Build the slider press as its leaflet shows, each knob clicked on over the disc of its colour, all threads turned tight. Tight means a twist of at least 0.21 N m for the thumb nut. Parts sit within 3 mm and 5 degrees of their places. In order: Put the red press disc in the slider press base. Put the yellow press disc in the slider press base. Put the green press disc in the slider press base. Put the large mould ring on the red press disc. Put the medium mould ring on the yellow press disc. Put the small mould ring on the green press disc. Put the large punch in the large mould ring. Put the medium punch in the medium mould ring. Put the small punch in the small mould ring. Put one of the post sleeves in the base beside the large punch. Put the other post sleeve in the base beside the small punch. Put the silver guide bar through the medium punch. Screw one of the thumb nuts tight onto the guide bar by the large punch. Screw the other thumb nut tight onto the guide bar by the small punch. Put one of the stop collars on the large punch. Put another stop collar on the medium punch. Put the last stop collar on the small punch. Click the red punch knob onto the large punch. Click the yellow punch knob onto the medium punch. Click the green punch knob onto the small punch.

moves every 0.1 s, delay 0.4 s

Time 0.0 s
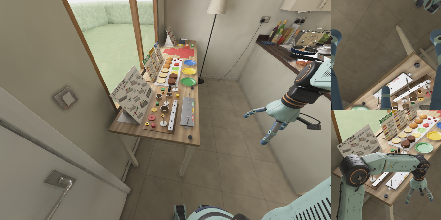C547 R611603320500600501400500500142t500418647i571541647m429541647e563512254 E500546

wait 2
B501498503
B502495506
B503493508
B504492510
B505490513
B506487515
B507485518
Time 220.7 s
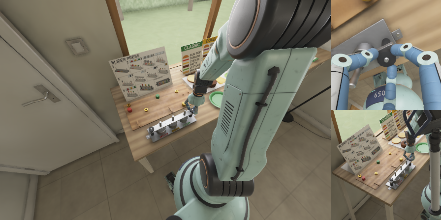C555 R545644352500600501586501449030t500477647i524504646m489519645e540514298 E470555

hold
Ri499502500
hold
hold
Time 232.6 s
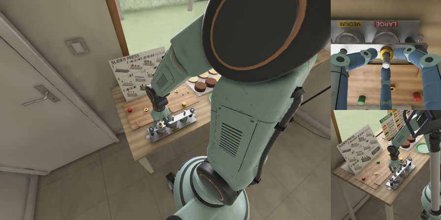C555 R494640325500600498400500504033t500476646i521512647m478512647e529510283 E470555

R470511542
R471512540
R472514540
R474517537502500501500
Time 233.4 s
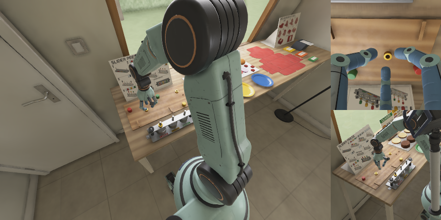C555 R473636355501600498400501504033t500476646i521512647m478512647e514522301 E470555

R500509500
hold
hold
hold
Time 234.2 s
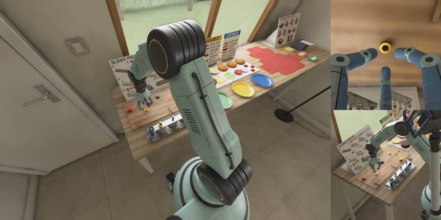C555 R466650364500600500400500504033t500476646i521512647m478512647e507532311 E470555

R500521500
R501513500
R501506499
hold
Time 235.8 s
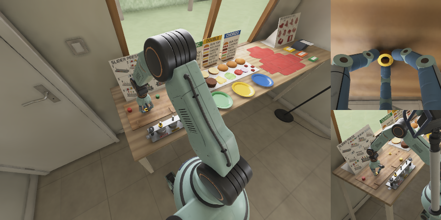C555 R466661364500600500400500504023t500479646i517510647m483509647e504537315 E470555

R500499500
R501492499m507495497
R505485497
R516478490
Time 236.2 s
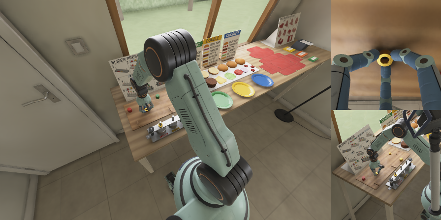C555 R466661364500600500400500504020t500480646i515509646m485508646e504537315 E470555

R528473482
R536472477
R540473475
R541474474t500508497i492495496m509494495
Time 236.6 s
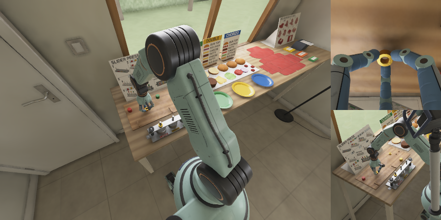C555 R468657363500600500400500504020t500480646i515509646m485508647e505535314 E470555

R541474474i491494496
R541473474t500509496i491494495m510493494
R540474474
R540475475
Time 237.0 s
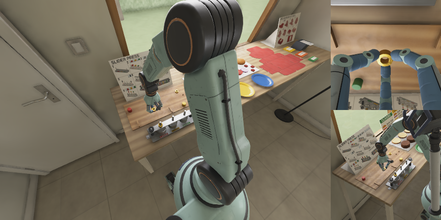C555 R484645353499600501400499504020t500480646i515509646m485508647e516522303 E470555

R536478478m509493495
R527483483
R517489489
R508495495t500507497i493495496m508494496
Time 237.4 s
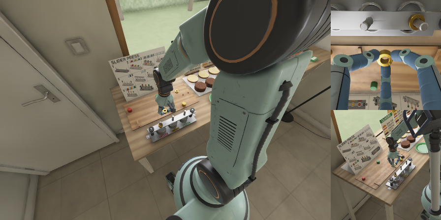C555 R502633341499600501400499504019t500480646i515508646m486508646e529511288 E470555

Rt500506498i495496498m506495497
hold
hold
R499505501500500499500t500507497i495495497
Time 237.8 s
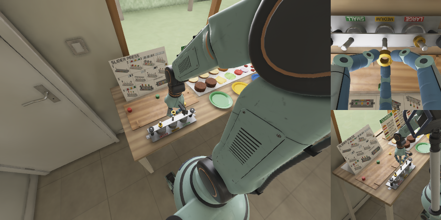C555 R512627335499600501400499504019t500480646i515508646m485508646e537507275 E470555

R499511501
R499514501501500499500
R499514501
R499512500501500500500
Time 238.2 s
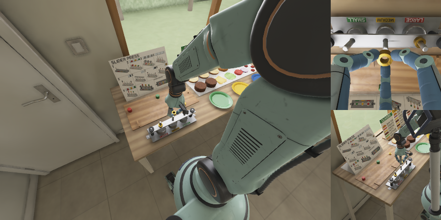C555 R512627335500600500400500504020t500480646i515508646m485508646e537507274 E470555

R499509499
R500511499
R500515500
R500518500
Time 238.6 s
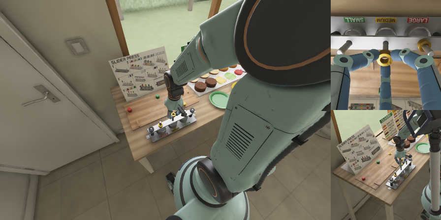C555 R512633335501600501400501504020t500480646i515508646m485508646e535508279 E470555

R500519500
R500515500
R500511500
R500505500
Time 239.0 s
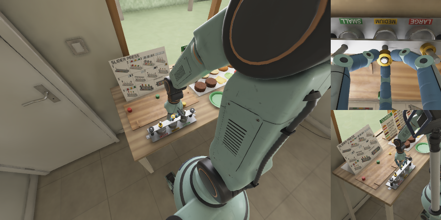C555 R512638335501600502400501504020t500480646i515508646m485508646e533509283 E470555

Rm505495497
hold
hold
R500500500t500504499i498498499m503497499
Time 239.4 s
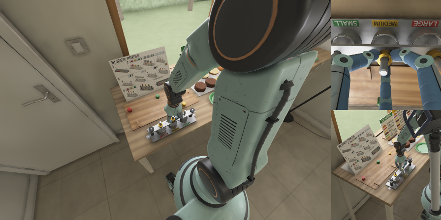C555 R512645335501600502400501504020t500480646i515508646m485508646e531511288 E470555

Rt500499500i500500501m501500500
Rt500498500i502501500m498501500
Rt500496500i504502500m496502500
Rt500496500
Rt500498500i504502500m495503500
Ri503502500
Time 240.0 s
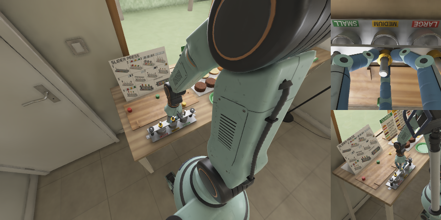C555 R512645335501600502400501504021t500479647i516509647m485508647e531511288 E470555

hold
Rm499501500
hold
R500496500
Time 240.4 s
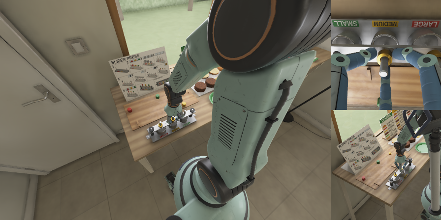C555 R512645335501600502400501504030t500475647i519511647m481510647e531511288 E470555

R500490500
R500481500
R500473500
R501471506
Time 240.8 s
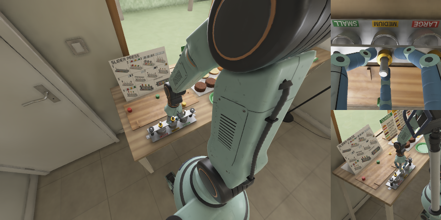C555 R512645335501600502400501504033t500475647i521512647m478512647e531511288 E470555

R503474516
R505483529
R507497542
R508506549
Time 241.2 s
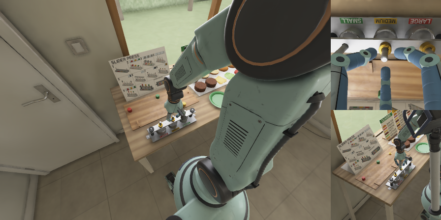C555 R512635335501600502400501504033t500475647i521512647m478512647e534509282 E470555

R508508551500500500500
R508507550500500500500
R508507550
R508508550
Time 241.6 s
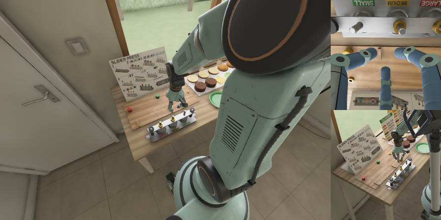C555 R514630350501600501400501504033t500475647i521512647m478512647e534510285 E470555

R508508550
R508507550500500501500
R508507550
R509509549
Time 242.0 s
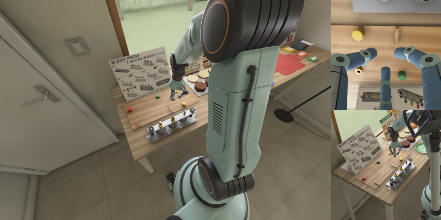C555 R518633372501600500400501504033t500475647i521512647m478512647e532517302 E470555

R508511547
R506517539
R505525530
R503527517
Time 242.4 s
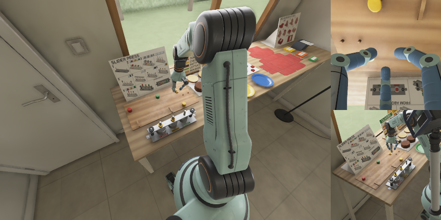C555 R521636394500600500400500504033t500475647i521512647m478512647e532528319 E470555

R501522507
R500513502
hold
hold
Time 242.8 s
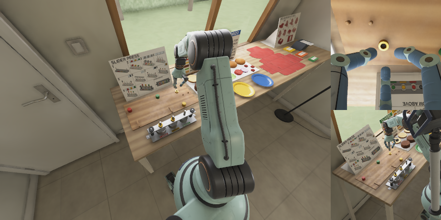C555 R524645410500600499400500504033t500475647i521512647m478512647e533542332 E470555

hold
R500505500t500498500i502502500m498502500
R500512500
R499520500m499501500
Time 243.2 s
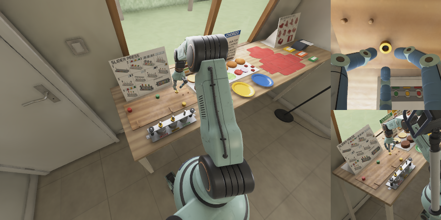C555 R524650411500600500400500504033t500475647i521512647m478512647e533546335 E470555

R499524501i501500500
R500520501
R500513500
R500506499
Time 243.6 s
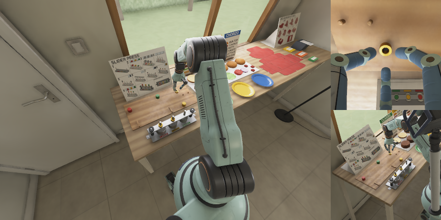C555 R524653411500600500400500504037t500473647i523513647m477513647e532547336 E470555

hold
hold
hold
Rt500505500i495498500m505497500
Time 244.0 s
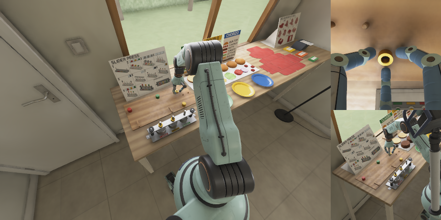C555 R524661411500600500400500504037t500473647i523513647m477513647e532552338 E470555

hold
Rt500505500i495498500m505497500
Rt500505500i495497500m505497500
Rt500505500i496497500m505497500
Rt500505500i495497500m505497500
Rt500502499i498499499m502499499
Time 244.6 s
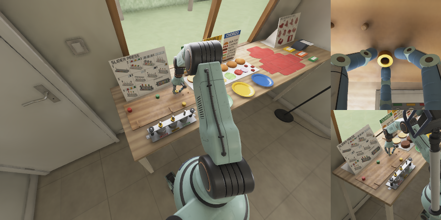C555 R524661411500600500400500504030t500477647i520512647m480512647e532552338 E470555

Rt500505498i494496497m506496497
Rt500508496i490494494m510494494
Rt500509496i488493494m512493494
R500496500m512493494
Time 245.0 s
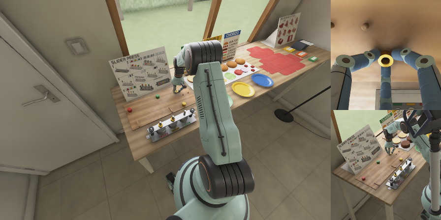C555 R524661411500600500400500504022t500481647i516510648m484509648e532552338 E470555

R500489498i489494495
R501482488
R503477473
R504475461
R505476453
